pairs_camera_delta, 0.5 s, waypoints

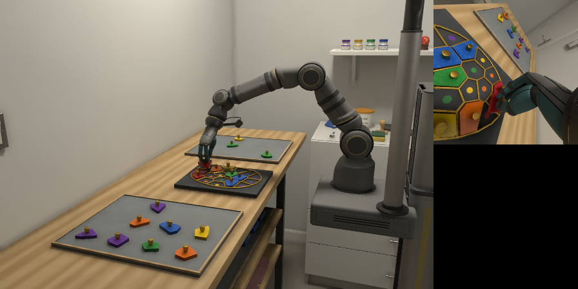R -36 51 1406, -8 90 42, -54 32 -78, 3, tips 13 30 104, 21 44 105, 5 48 106. Base. Camera 512, -2 -96 -28

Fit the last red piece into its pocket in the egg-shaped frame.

position x=-3 y=+9 z=+29 rotation rx=+1.3 ry=-6.6 rz=-2.6 grip=-3 thumb thumb_x=+1 thumb_y=+11 thumb_z=-3 index index_x=-1 index_y=-5 index_z=-2 middle middle_x=+0 middle_y=-7 middle_z=-3 | base forward=+0 left=+0 turn_left=+0.0
